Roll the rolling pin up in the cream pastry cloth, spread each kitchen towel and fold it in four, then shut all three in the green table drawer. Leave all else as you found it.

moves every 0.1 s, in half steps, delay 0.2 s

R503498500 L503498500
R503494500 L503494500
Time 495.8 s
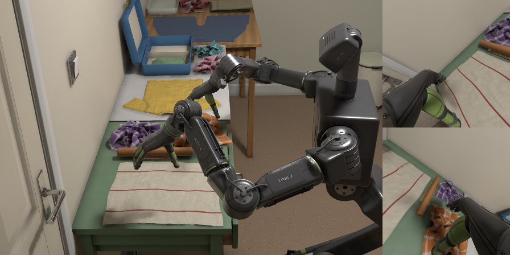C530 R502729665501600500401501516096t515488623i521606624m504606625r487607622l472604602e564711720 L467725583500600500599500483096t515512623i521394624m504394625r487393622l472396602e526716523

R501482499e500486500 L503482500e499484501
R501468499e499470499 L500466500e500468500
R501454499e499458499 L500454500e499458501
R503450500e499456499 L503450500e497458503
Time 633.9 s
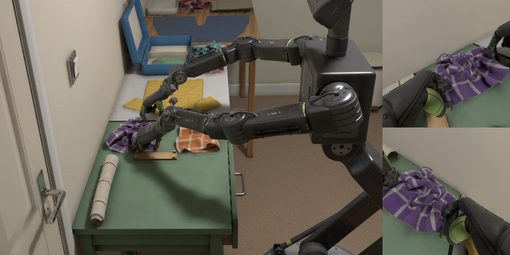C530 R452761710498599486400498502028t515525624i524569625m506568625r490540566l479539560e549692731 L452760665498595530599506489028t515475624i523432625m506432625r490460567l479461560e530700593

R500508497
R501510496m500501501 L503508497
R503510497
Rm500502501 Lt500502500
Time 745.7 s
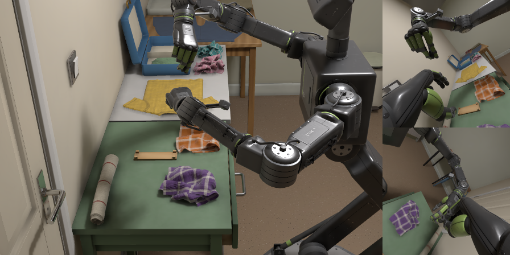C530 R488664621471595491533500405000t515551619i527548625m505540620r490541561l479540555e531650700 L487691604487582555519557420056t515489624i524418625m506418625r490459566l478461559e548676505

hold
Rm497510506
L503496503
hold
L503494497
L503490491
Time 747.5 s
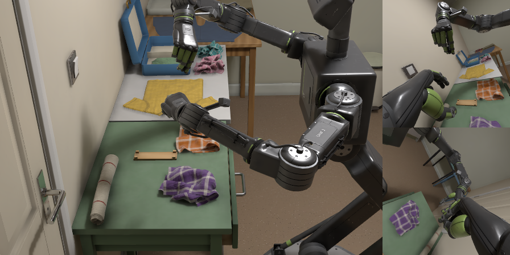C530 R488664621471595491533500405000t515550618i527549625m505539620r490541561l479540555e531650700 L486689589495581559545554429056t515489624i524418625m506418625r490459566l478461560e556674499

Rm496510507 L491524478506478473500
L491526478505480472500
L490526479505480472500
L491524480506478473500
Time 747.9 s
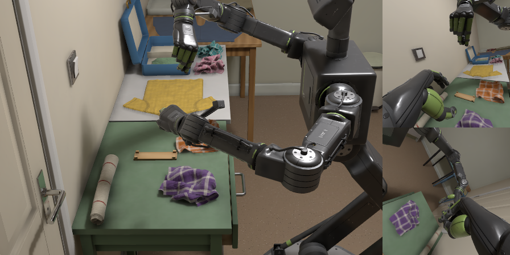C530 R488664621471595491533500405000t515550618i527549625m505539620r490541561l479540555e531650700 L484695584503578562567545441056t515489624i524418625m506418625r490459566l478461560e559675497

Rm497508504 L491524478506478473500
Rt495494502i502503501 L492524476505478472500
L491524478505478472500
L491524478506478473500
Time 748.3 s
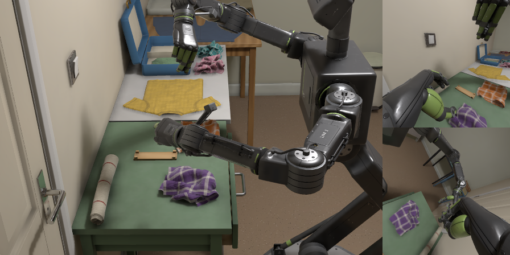C530 R488664621471595491533500405000t514550618i527549625m503546625r490541561l479540555e531650700 L481701579509574567584531455056t515489624i524418625m506418625r490459566l478461560e561675496

Ri499500500e499502499 L491524478506480473500e501492499
Ri498499500 L492524479506480473500
Ri498498499m499502500 L492520482504482476500
Ri498498499 L494516486502486480500
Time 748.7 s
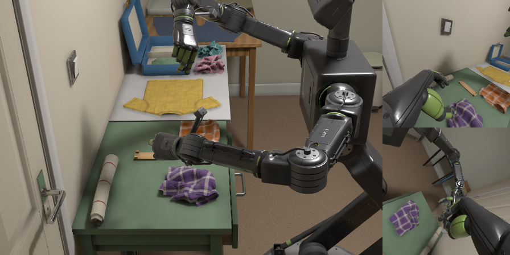C530 R488664621471595491533500405000t514549618i528552626m502547625r490541561l479540555e531650700 L479706574513568572595513471056t515489624i524418625m506418625r490459566l478461560e562674495

L498510493502490486500
L500504497501494493500
Rm500501501 L501500499
hold
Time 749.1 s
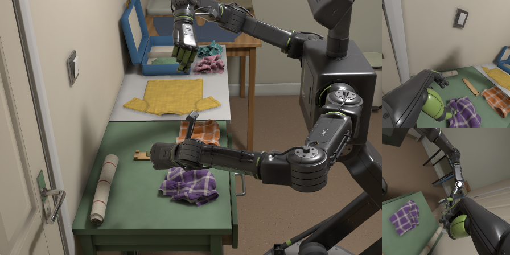C530 R488664621471595491533500405000t513548619i525548625m502547625r490541561l479540555e531650700 L478710571515564575598500480056t515489624i524418625m506418625r490459566l478461560e562673495

L503498503500500500500
hold
R502500504499502499500t496494501i501503501m499502500 Lt500498500i500501500
R502502507497504497500t495485503i502511503m499509502r500500502l500500501 L502500504497506503500t500491500i500504500m500504500r500500499l501500499
R499504513496510493500t495474503i502520503m500521502l500500502 L499506510496512507500t500498500i500501500m500501500r500501500l501500500
R495508520491516486500t496472502i502523501m499522501r500501503 L499510516492518512500t500490499i500505500m500505499r500500499l500500499
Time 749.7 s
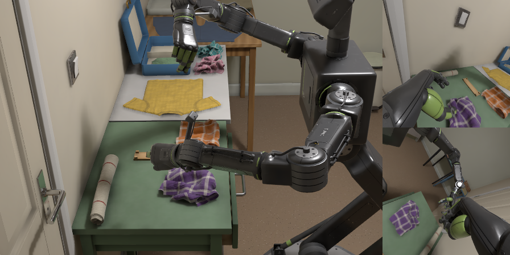C530 R488664621472595490532500405000t513548619i525548625m502547625r490541561l479540555e531650701 L478710571515564575598500481055t515488624i524418625m506418625r490459566l478461560e562673495

R492514526490522482500t500482500i499516498m500517499r500500502l500500502e508514527 L498514520489524514500t500501500i500501500m500502500r500500501l500500501
R492514528490526479500t502492500i499510498r500500502 L496516521488528516500
R494514530490526479500t503498501i498505498m501504499l500500501 L496516521486528517500
R494516530488526480500m502501500r500499501l501500501 L499516521486528517500
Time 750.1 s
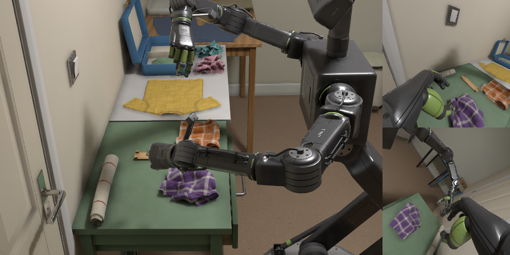C530 R486667624479597488521492402036t509519622i527570627m501571626r490542564l478540557e532653705 L477713573519569569594506468043t515481624i524423625m506422625r490460565l479461559e558675497

R494516530488526480500t502501502m502500500r500499501 L499518521486530517500
R494514530487526479500t502501501i499500500m503500500 L499518521486530517500e468506525
R494516530488526478500t502501501l500499501 L498516523488528519500e467504526
R492516531490526479500 L498516523488528519500e471504525
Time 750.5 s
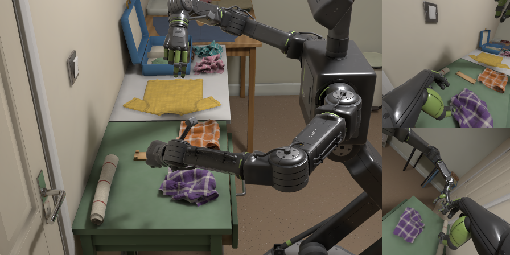C530 R485671630492598483499483402043t512517623i525575625m503574626r490541565l479540559e534657712 L476717577524579557584513447048t515484624i524422625m506422625r490460566l479461560e552678502

R491516530488526480500m501500500 L499518521488530516500
R492516528488526480500 L499516521488530516500
R494516530488526480500t501501501 L499516521486528517500
R494518530488526478500e516514526 L499518521486528517500
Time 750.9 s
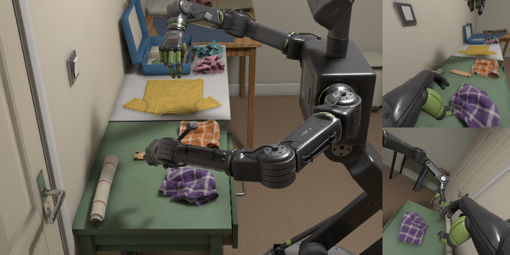C530 R483675636503597474476476406041t514518624i524575626m505574626r490540566l478539560e537662718 L475722581524586544567518428048t515484624i524422625m506422625r490460566l479461560e545679507

R494516530488526478500e519508526 L499518521486528517500
R494516530488526480500 L499518521486528517500
R494518530488526480500 L500518520486530517500
R494516530488526480500 L500516520489530517500
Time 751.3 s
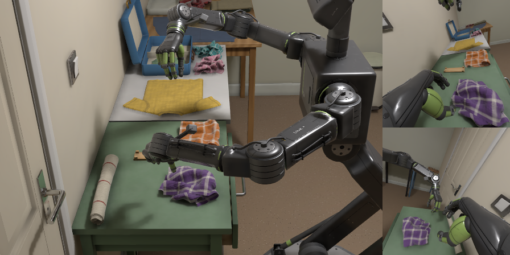C530 R481678642513593464454474415041t514519625i524575626m506574626r490540566l478539560e541665724 L475727585521593530548517414048t515484624i524422625m506422625r490460566l479461560e540679513

R494516530490526479500 L500518520489528517500
R495516528490526479500 L500520520486528517500
R494516527488526480500 L500520520486528517500
R494518530488526480500 L500520520488528516500
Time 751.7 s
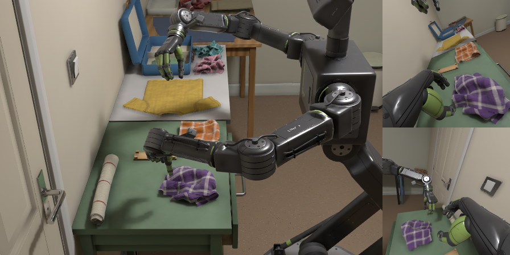C530 R480682648518587453434476429040t514519625i524575626m506574626r490540566l478539560e545668730 L474731589513598518525514404048t515484624i524422625m506422625r490460566l479461560e535681519

R495518528488526478500 L502524518489526514500e484502529
R495516528490526479500 L500532517492518512500e488506524
R494516527488526480500 L502542516495512509500e486514523
R494518527488526480500 L502552513
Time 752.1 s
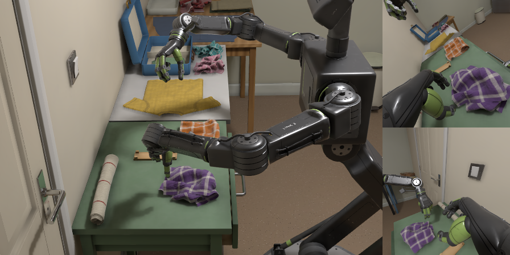C530 R478686654521579442418482446040t514519625i524575626m506574626r490540566l478539560e550670734 L473737593504600506504506400048t515484624i524422625m506422625r490460566l479461560e532681525

R496516527490524479500 L503546511
R496514524491524480500e516500512 L502532507
R498516520491522483500e514500511 L502520504
R499508516493514487500e510498507 L501508501
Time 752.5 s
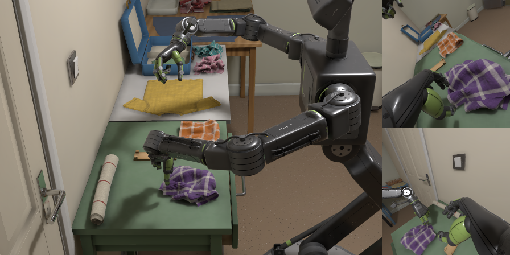C530 R476690660521570431407492464040t514519625i524575626m506574626r490540566l478539560e555672738 L473747596500600504498504400048t515484624i524422625m506422625r490460566l479461560e530686529

R500504508496508493500
L504498498
hold
R501498499
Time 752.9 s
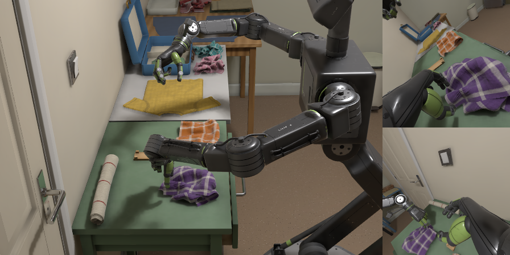C530 R475692663519564425403500476040t514519625i524575626m506574626r490540566l478539560e558672740 L473750597500600504498504400048t515484624i524422625m506422625r490460566l479461560e530687530

hold
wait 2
R503496494 L501498496
hold
L501498496
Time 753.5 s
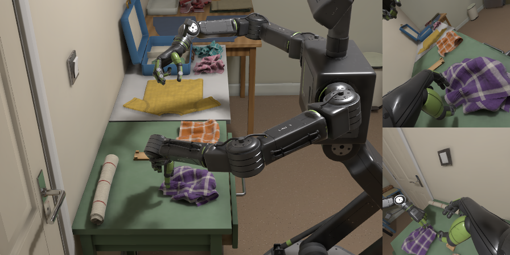C530 R475692663518564425403500476040t514519625i524575626m506574626r490540566l478539560e558672740 L473750597500600504498504400048t515484624i524422625m506422625r490460566l479461560e530687530

hold
hold
L503506500
L504516501
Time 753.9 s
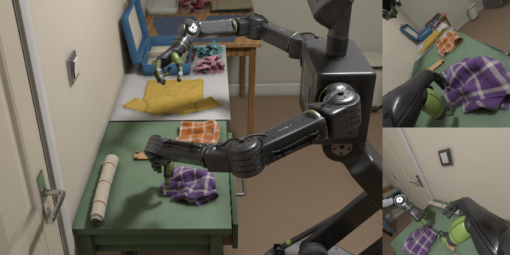C530 R475692663518564425403500476040t514519625i524575626m506574626r490540566l478539560e557672740 L473750596500600504498504400048t515484624i524422625m506422625r490460566l479461560e530687529

L504526501
L504528501
L504526501
L503520500
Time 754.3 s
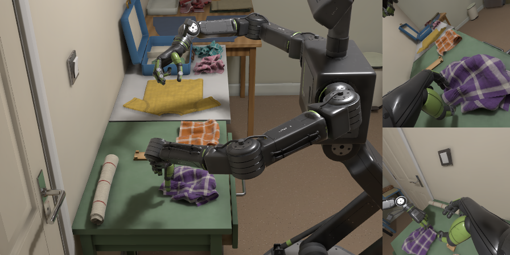C530 R475692663518564425403500476040t514519625i524575626m506574626r490540566l478539560e557672740 L473754596501600504498504400048t515484624i524422625m506422625r490460566l479461560e530689530

L503510500
hold
hold
hold
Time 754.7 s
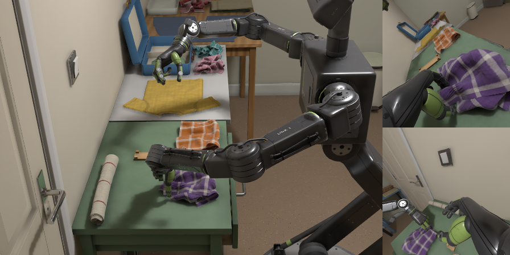C530 R475692663518564425403500476040t514519625i524575626m506574626r490540566l478539560e557672740 L473758597501600504498504400048t515484624i524422625m506422625r490460566l479461560e530692531

Lt500495500i500505500m500505500
hold
Li500505500m500505500
Lt500496500i500505500m500505500
Lt500496500i500505500m500505500
